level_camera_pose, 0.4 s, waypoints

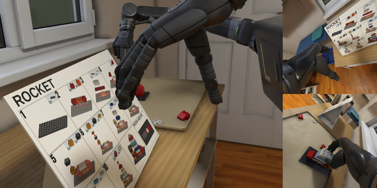R -63 263 1153, 0 100 0, -22 0 -97, 25, tips 15 26 124, 23 66 125, 6 66 125, -10 42 56, -22 42 51. L 36 128 364, 0 100 0, 100 0 -10, 96, tips 15 12 123, 21 -106 124, 4 -106 125, -13 -107 122, -28 -104 102. Base. Camera 406, -1 32 95, 100 3 0
R484566538500600500478500403025t500500500i500500500m500500500r500500500l500500500 L509532341500600500600500490096t500500500i500500500m500500500r500500500l500500500 B500500500

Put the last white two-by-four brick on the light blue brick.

R485569538500600500478500403011t502532487i498483494m499484493
